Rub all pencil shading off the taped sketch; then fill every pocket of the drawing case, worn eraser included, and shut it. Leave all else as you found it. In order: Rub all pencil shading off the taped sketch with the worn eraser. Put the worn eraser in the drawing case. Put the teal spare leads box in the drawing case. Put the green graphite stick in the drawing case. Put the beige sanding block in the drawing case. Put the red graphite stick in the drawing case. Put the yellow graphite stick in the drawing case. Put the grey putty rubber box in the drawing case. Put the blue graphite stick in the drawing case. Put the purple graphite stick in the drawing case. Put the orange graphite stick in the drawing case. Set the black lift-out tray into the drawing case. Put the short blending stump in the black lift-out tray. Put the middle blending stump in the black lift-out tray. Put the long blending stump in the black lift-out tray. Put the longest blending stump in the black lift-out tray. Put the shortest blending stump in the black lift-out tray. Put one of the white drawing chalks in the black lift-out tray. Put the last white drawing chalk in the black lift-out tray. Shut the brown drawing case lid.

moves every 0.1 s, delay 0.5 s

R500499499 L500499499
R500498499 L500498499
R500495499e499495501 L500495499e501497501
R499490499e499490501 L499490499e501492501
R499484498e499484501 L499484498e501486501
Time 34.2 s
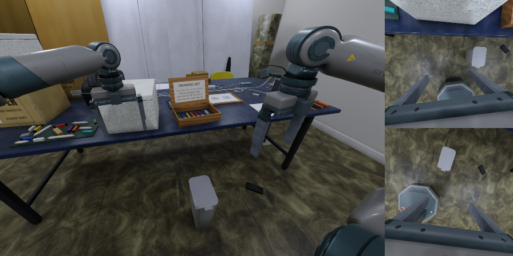C532 R562572336500600500592500540128e641529314 L437579369500600500592500540128e392524297 E476532

R499479498e499480501 L499480498e501482501
R500474498e499476501 L500475498e502478501
R500470499e499474501 L500471499e502475501
R500468499e499472501 L500468499e503473501
R499469499e499471501 L499468499e503473501
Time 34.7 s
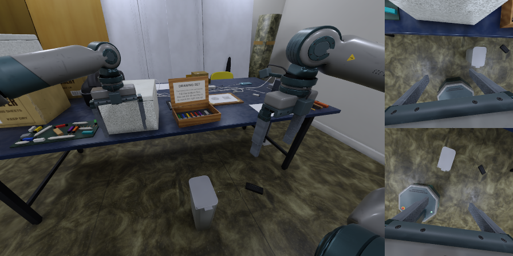C532 R562572336500600500592500540128e641529314 L437579369500600500592500540128e392524297 E476532

R499472498e499473501 L499471499e502475501
R499474498e499474501 L499473499e502476501
R500475499e500476501 L500476499e501477501
R500475499e500475501 L500475498e501476501
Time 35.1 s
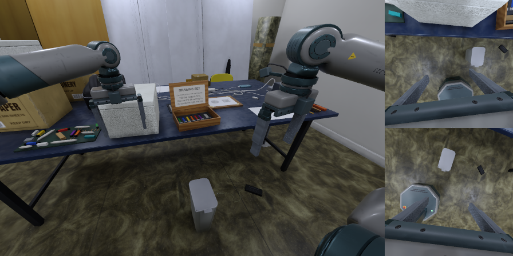C532 R562571336500600500592500540128e640529314 L437579369500600500592500540128e392524297 E476532

R500473499e500474501 L500474498e501475501
R499472498e499473501 L499472498e501475501
R499473498e499474501 L499473499e502476501
R499475498e499475501 L499475499e502477501
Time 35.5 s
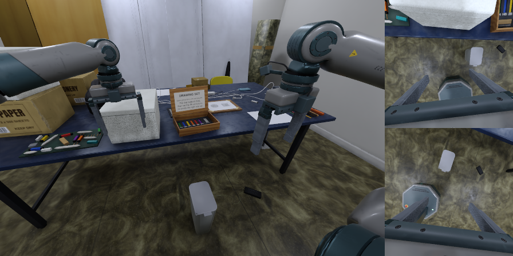C532 R562571336500600500592500540128e640528314 L437577369500600500592500540128e393523297 E476532

R500476499e499476501 L500476499e502478502
R500474499e499475501 L500474498e502477502
R500474499e499475501 L500474498e501477501
R499473498e499474501 L499473498e502476501
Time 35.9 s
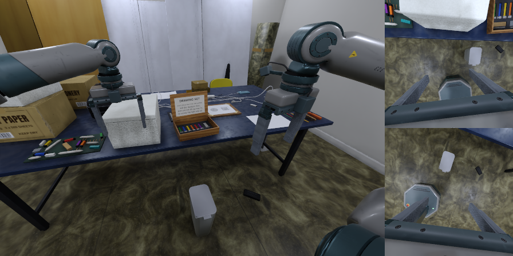C532 R562571336500600500592500540128e640528314 L437578369500600500592500540128e392523297 E476532

R499474498e499475501 L499475498e502477501
R499476498e499476501 L499476499e502478502
R500476499e500476501 L500476499e502477502
R500474499e500474501 L500473499e502475502
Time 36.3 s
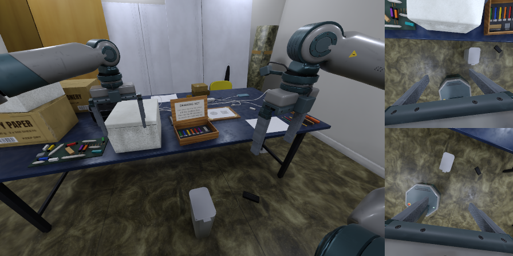C532 R562571336500600500592500540128e640528314 L437578369500600500592500540128e392523297 E476532

R500472498e499473501 L500472498e502474501
R499473498e499474501 L500474498e501476501
R499473498e499474501 L499474498e501476501
R499474499e499474501 L499474499e501476502
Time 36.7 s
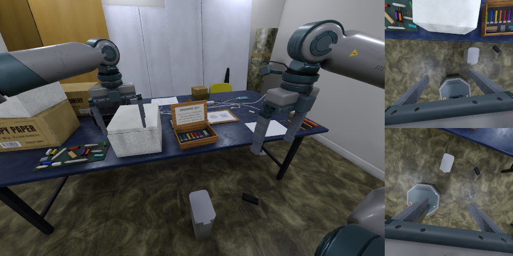C532 R562570336500600500592500540128e640528314 L437577369500600500592500540128e392523297 E476532

R499473499e499473501 L499473499e502475502
R500474498e499474501 L500474498e502476502
R500477498e500476501 L500477498e501477502
R500482498e500480501 L500482498e500481502
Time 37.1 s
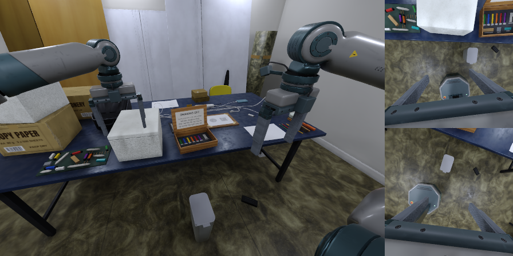C532 R562571336500600500592500540128e640528314 L437578369500600500592500540128e392523297 E476532

R499487498e500486501 L499488498e501487502
L499493499
hold
hold
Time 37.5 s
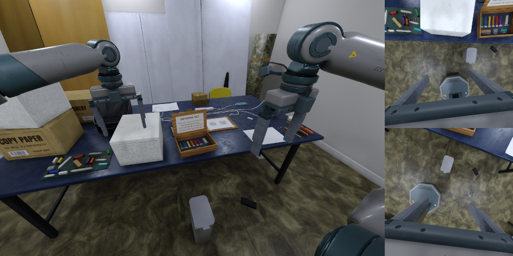C532 R562571336500600500592500540128e640528314 L437578369500600500592500540128e392523297 E476532

L500498498
hold
hold
E499501
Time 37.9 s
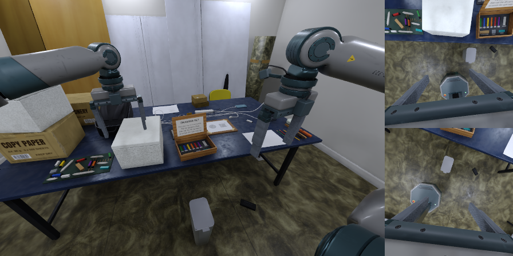C532 R562573336500600500592500540128e641529314 L437580369500600500592500540128e392524297 E476532

E486513
E460537
E434561
E422572
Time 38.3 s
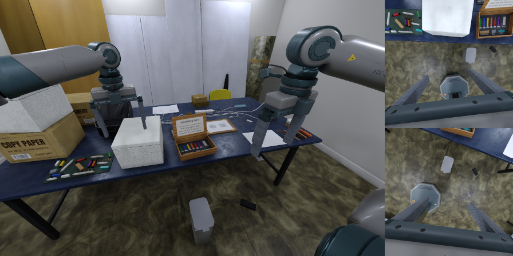C532 R562572336500600500592500540128e641529314 L437579369500600500592500540128e392524297 E476532

E434561
hold
hold
hold
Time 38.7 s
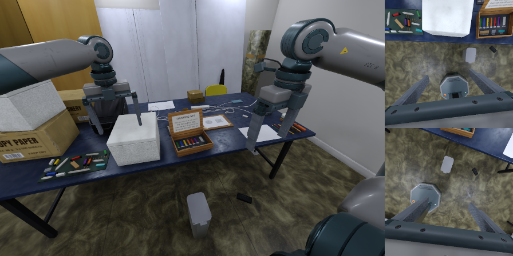C535 R556571339500600500589500545128e636528322 L429578365500600500589500545128e389523291 E473535

hold
hold
hold
hold
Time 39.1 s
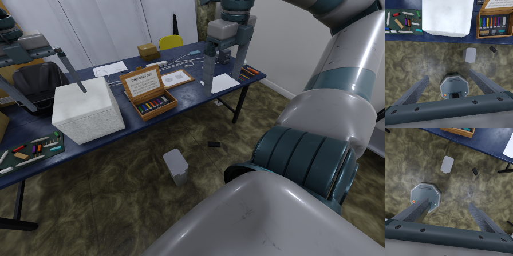C550 R524567353500600500573500568128e605523359 L395573342500600500573500568128e376518260 E457551

R495502504494500493500e482490509 L497500482501503501500
R490506508487500487500e466483516 L494502464502506501500
R488510509483500483500 L489503443503509502500
R490512505485500485500 L486505430503511502500
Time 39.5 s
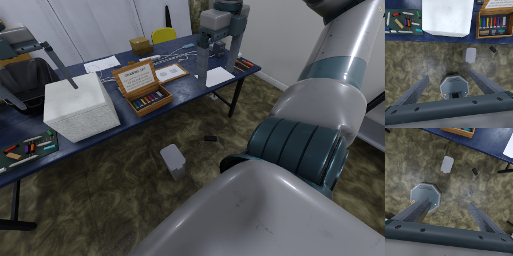C551 R521566354500600500572500570128e602523361 L392573340500600500572500570128e376518257 E455552

R496509502491500490500 L487505422504513503500
L489505420504514503500
L489505420504515503500e472510421
L488507420504515502500e478512419
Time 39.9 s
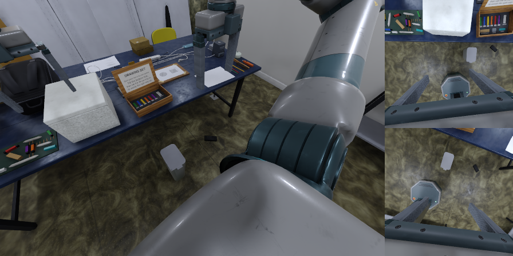C551 R520567355507600493572500570128e597520363 L391573335499600501574500567128e371518252 E455552

L486508421504515502500
L485510421504515502500
L485511421504515502500
L486511421504515501500
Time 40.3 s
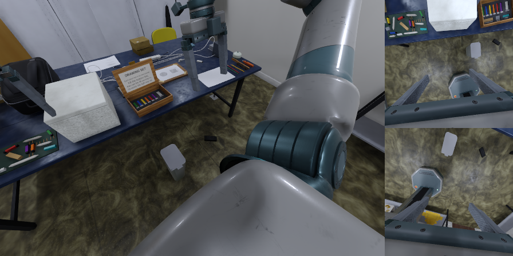C551 R518571357521595479572500570128e589517367 L387576311495600507583500556128e359520227 E455552

L487511421504515501500
L488511421504514501500
L488511421505514501500
R500499499 L489511423505514501500
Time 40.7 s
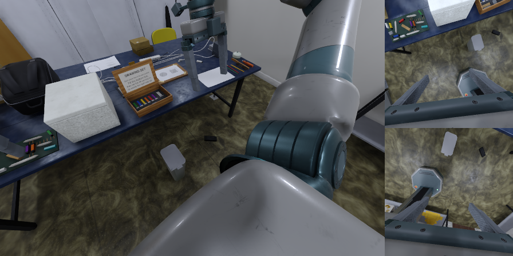C551 R518571358521596479572500570128e588517368 L382579284494599514592500540128e352525198 E455552

L490511426504513501500
L492510432503512500500
L494508445503511500500
L496505459503509500500
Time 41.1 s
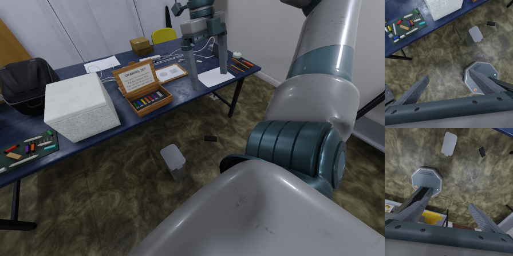C551 R518571358521596479572500570128e589517368 L377583257495598521598500522128e354536164 E455552

L498503477
L500501490
hold
L501499499
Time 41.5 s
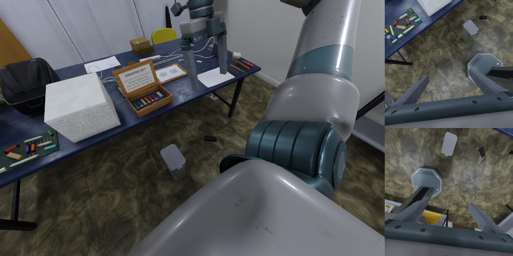C551 R518571358521596479572500570128e588517369 L373587231498596528600500506128e369547131 E455552

hold
hold
hold
R502499499 L501498499
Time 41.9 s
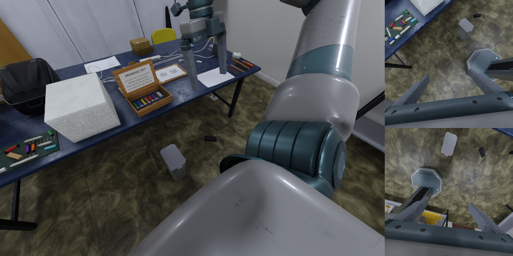C551 R518571358521596479572499570128e588517369 L371589220501595531600500498128e379551120 E455552

R502498499 L501498499
hold
hold
hold
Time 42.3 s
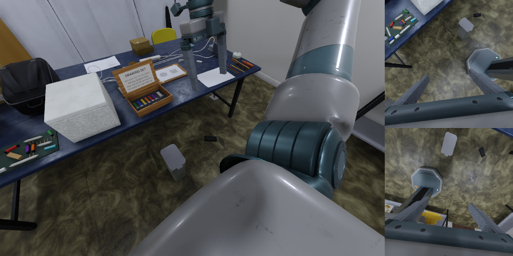C551 R518571358521596479572499570128e588517369 L371589220501595530600500498128e379551119 E455552

hold
B501493501
B502481502
R503500501 B504467503
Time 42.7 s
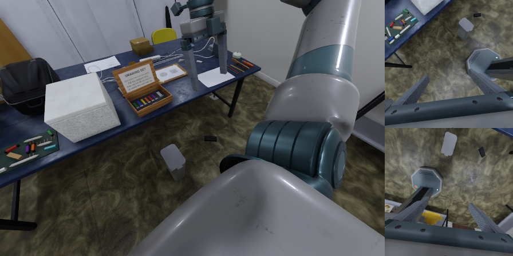C551 R518571358521596479572499570128e588517368 L371588220501595530600500498128e379551119 E455552

R506502504 B505455504
R506502504499500501500 B507445505
B507441506
B507440506
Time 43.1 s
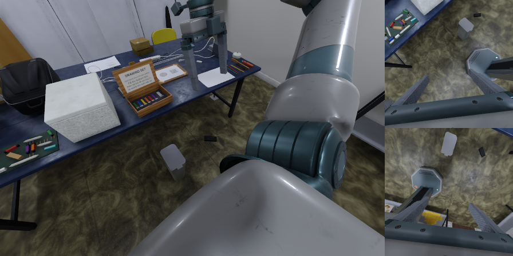C551 R518570358521596480572499570128e589517369 L371589220501595530600500498128e380551120 E455552

B507444505
B506451505
B505461504
B503474503
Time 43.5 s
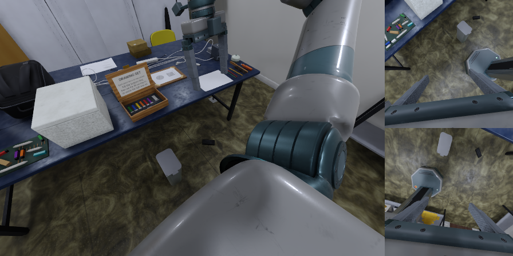C551 R519571358521596479572499570128e589518369 L372588220501595530600500498128e379551120 E455552

R498498496 B501488501
B500494502
B501491507
B502482515
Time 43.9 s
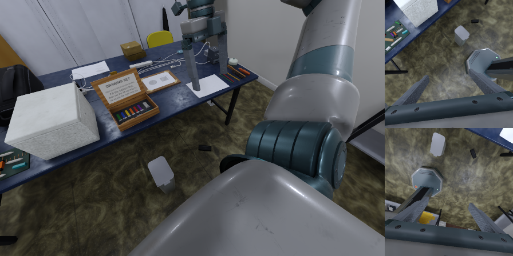C551 R518571357520596479572500570128e588517368 L371588219501595530600500498128e379551118 E455552

B503472521
B504463527
B505455532
B505449538
